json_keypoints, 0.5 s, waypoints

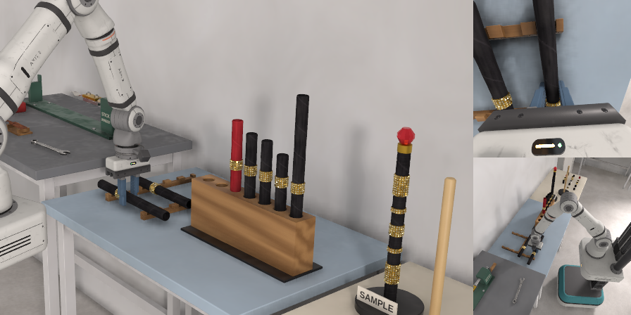R 537 -15 20, 0 0 -100, -95 30 0, 25. Camera -929 -1235 720, 82 50 -29, 53 -85 3
{"arm": {"points": [537.1, -15.2, 140.2, 558.3, -21.3, 20.1, 515.6, -7.9, 20.2]}}

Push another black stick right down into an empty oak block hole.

{"arm": {"points": [531.2, -22.5, 229.2, 560.7, -30.9, 111.6, 522.8, -23.8, 108.0]}}
